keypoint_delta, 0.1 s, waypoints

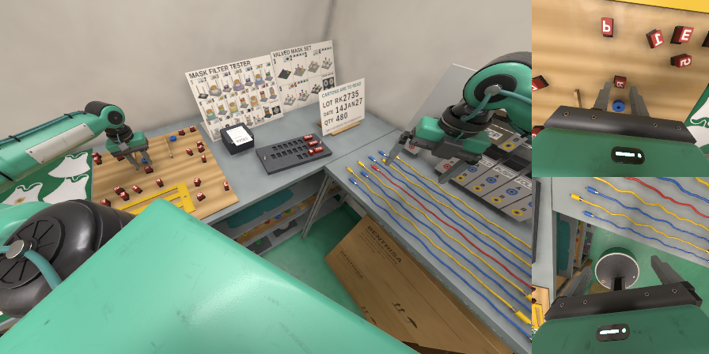R 374 332 294, 0 100 0, 87 0 -49, 110. L -479 505 477, 1 100 -1, -90 0 -43, 35. Base. Head 29 51. Camera 564, 0 78 63, 100 0 0

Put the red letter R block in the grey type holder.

R501500500499500499499501499 L501504500499499501499499500 B500500500
